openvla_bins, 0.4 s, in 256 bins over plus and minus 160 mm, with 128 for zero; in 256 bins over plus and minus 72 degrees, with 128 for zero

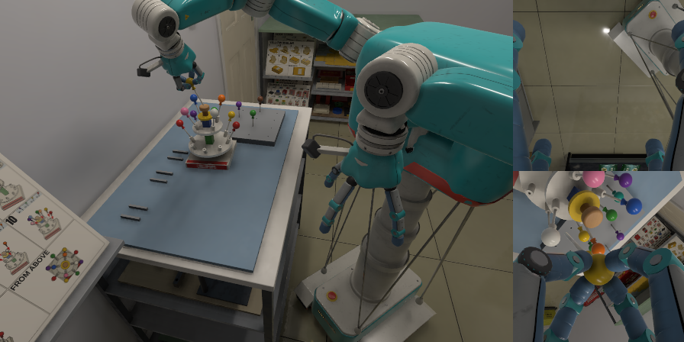R -182 -246 772, 9 28 96, 23 -94 25, 17, tips 0 -16 121, 16 0 121, 0 14 121, -14 0 120. L 168 59 462, 4 76 64, -51 -54 67, 126, tips 0 73 123, 73 0 123, 0 -73 123, -73 0 123. Base. Camera 1473, -4 -76 -64

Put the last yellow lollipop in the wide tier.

99 183 148 128 115 105 4 128 128 128 128 128 128 128 128 128 128 128 128 128 128 128 128 128 128 255 128 128 128 128 128 128 128 128 128 128 128 128 128 128 128
